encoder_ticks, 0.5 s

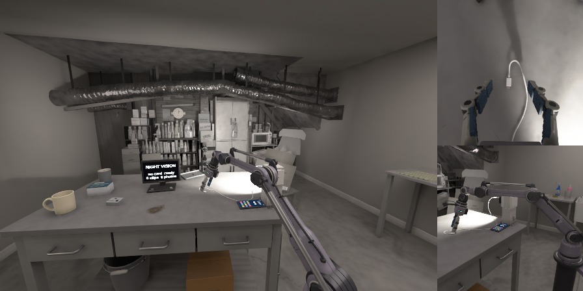R joints 27 49 90 12 73 -36, 639 -277 40, 35 5 -93, 13 -99 0, 72. Camera 54 404 465, 57 -80 -17, -82 -58 0
2360,2611,3075,2189,2879,1633,72

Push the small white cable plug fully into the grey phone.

2355,2614,3094,2187,2878,1639,30
